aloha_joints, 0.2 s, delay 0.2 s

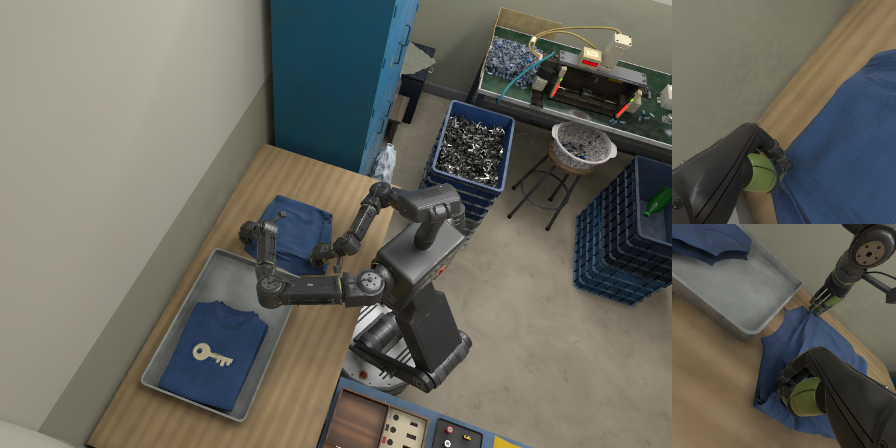R joints 65 -5 -93 109 31 -90 79, 311 171 825, -2 0 -100, 86 52 -2, 0, tips 15 51 120, 22 56 125, 3 54 124, -12 52 122, -28 54 109. L joints 86 54 -102 92 54 -53 62, 578 301 832, -2 0 -100, -99 -13 2, 0, tips 11 -52 119, 19 -49 123, 4 -57 126, -13 -51 122, -28 -53 109. Torso joints 369. Base. Camera -254 816 2490, 34 -42 -84, -68 -73 9
[1.499, 0.936, -1.780, 1.610, 0.945, -0.930, 1.080, 0.00, 0.011, -0.052, 0.119, 0.019, -0.049, 0.123, 0.004, -0.057, 0.126, -0.013, -0.051, 0.122, -0.028, -0.053, 0.109, 1.143, -0.083, -1.621, 1.895, 0.540, -1.576, 1.382, 0.00, 0.015, 0.051, 0.120, 0.022, 0.056, 0.125, 0.003, 0.054, 0.124, -0.012, 0.052, 0.122, -0.028, 0.054, 0.109, 0.369, 0.000, 0.000, 0.000]

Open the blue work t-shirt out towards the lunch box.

[1.500, 0.936, -1.780, 1.612, 0.944, -0.932, 1.082, 0.41, 0.015, -0.019, 0.125, 0.021, -0.075, 0.126, 0.004, -0.074, 0.126, -0.013, -0.074, 0.121, -0.027, -0.073, 0.110, 1.141, -0.083, -1.620, 1.899, 0.538, -1.579, 1.383, 0.41, 0.015, 0.019, 0.124, 0.021, 0.075, 0.125, 0.004, 0.079, 0.125, -0.012, 0.073, 0.122, -0.028, 0.076, 0.109, 0.369, 0.000, 0.000, 0.000]
